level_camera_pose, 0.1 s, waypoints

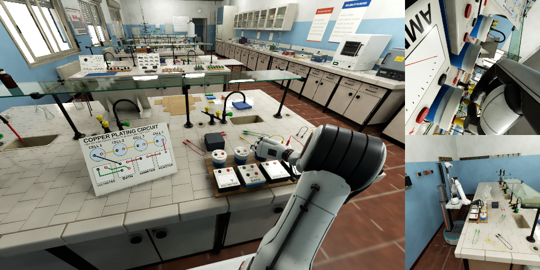R 352 575 697, 15 34 93, -99 -1 16, 0, tips 23 52 154, 26 80 157, 9 64 89, -15 61 80, -32 59 73. Base. Camera 1599, 0 59 81, 100 0 0
R588644424515534593401499516000t500500500i500500500m500500500r500500500l500500500 B500500500

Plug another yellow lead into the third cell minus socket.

R588639424515534593401499516003t500497500i500503500m500499501l501500500
